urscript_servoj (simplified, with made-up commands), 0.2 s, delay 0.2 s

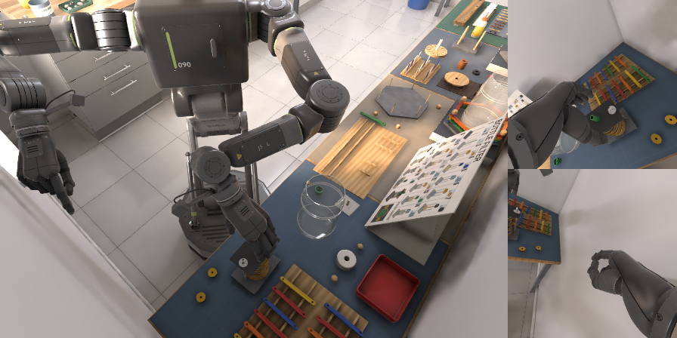R joints 123 80 -119 126 -114 51 -137, 439 -303 311, 17 4 -98, 96 21 17, 0, tips 32 78 95, 29 110 122, 6 40 64, -10 37 59, -22 37 54. L joints 81 17 -86 83 45 -101 104, 559 91 210, 1 0 -100, -74 -67 0, 82, tips 15 2 124, 21 -95 125, 4 -96 125, -12 -97 121, -28 -97 106. Torso joints 374. Base. Camera 865 92 893, -61 4 -79, 9 100 -2
right: servoj([2.1494, 1.3994, -2.0819, 2.1992, -1.9832, 0.8939, -2.3923])
right: rq_move(255)
right: set_thumb([0.032, 0.078, 0.095])
right: set_index([0.029, 0.110, 0.122])
right: set_middle([0.006, 0.040, 0.064])
right: set_ring([-0.010, 0.037, 0.059])
right: set_little([-0.022, 0.037, 0.054])
left: servoj([1.4157, 0.2984, -1.4971, 1.4490, 0.7890, -1.7600, 1.8194])
left: rq_move(36)
left: set_thumb([0.015, 0.002, 0.124])
left: set_index([0.021, -0.095, 0.125])
left: set_middle([0.004, -0.096, 0.125])
left: set_ring([-0.012, -0.097, 0.121])
left: set_little([-0.028, -0.097, 0.106])
set_torso([0.374])
set_base([0.000, 0.000, 0.0000])

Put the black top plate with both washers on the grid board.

right: servoj([2.1481, 1.4004, -2.0829, 2.1987, -1.9846, 0.8923, -2.3928])
right: set_thumb([0.032, 0.078, 0.094])
right: set_index([0.029, 0.110, 0.121])
right: set_middle([0.005, 0.040, 0.065])
right: set_ring([-0.010, 0.038, 0.059])
right: set_little([-0.022, 0.038, 0.055])
left: servoj([1.4115, 0.3319, -1.5050, 1.4737, 0.8112, -1.8235, 1.9224])
left: rq_move(35)
left: set_index([0.021, -0.095, 0.126])
left: set_middle([0.004, -0.095, 0.125])
left: set_ring([-0.012, -0.096, 0.121])
left: set_little([-0.028, -0.097, 0.107])
